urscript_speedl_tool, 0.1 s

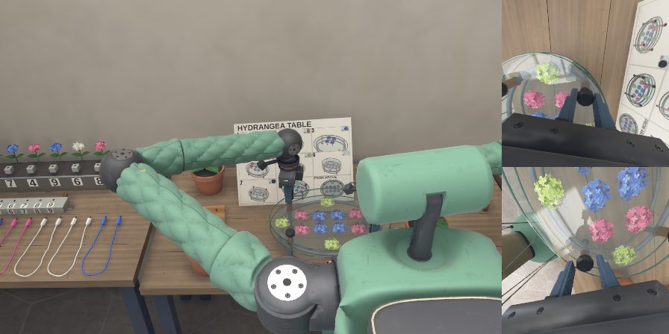R 296 1027 1054, 0 100 0, 13 0 99, 39. L 53 1024 1222, 0 100 0, 22 0 98, 28. Camera 1168, -4 59 81, 100 7 0

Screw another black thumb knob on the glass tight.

speedl(in_tool([0.004, -0.003, 0.004, 0.00, 0.00, 0.00]), a=5) # right
rq_move(165) # right
speedl(in_tool([0.000, 0.001, 0.022, 0.00, 0.00, 0.00]), a=5) # left
rq_move(255) # left
